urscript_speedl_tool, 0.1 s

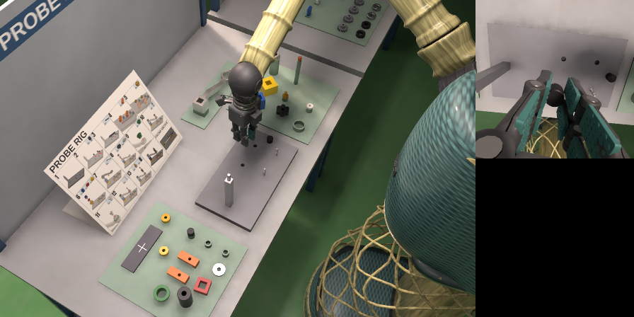R 29 1068 799, 1 100 -1, 64 0 77, 18. Base. Camera 1281, 1 83 56, 100 -1 0

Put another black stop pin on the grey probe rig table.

speedl(in_tool([0.052, 0.173, 0.142, 0.00, 0.01, 0.07]), a=5)
rq_move(238)
set_base([0.000, 0.000, 0.00])
